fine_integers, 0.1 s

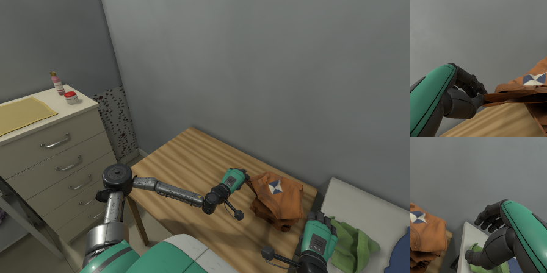R 557 -110 223, 67 9 -74, 74 7 67, 48, tips 15 15 125, 21 78 125, 4 78 125, -12 79 122, -27 81 109. L 647 157 145, 72 -3 -69, -69 1 -72, 0, tips 16 -51 120, 24 -58 126, 5 -54 125, -12 -49 122, -28 -52 109. Base. Camera 117 -37 812, 61 48 -63, 63 -77 3
55729,-11026,22254,17206,18996,7512,4783,1458,1528,12452,2125,7796,12521,415,7828,12530,-1238,7906,12165,-2747,8077,10938,64745,15707,14492,-17323,17742,-7718,0,1601,-5059,12026,2439,-5817,12644,453,-5383,12468,-1224,-4935,12155,-2760,-5190,10917,0,0,0

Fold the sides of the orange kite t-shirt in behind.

55723,-11024,22255,17207,18996,7515,4829,1473,1502,12453,2121,7857,12523,419,7875,12525,-1235,7925,12167,-2753,8037,10935,65184,15554,16032,-17346,17873,-7598,0,1983,-7241,10706,1924,-3496,11601,489,-4615,12073,-1224,-4928,12156,-2746,-5270,10917,-1,-1,-1
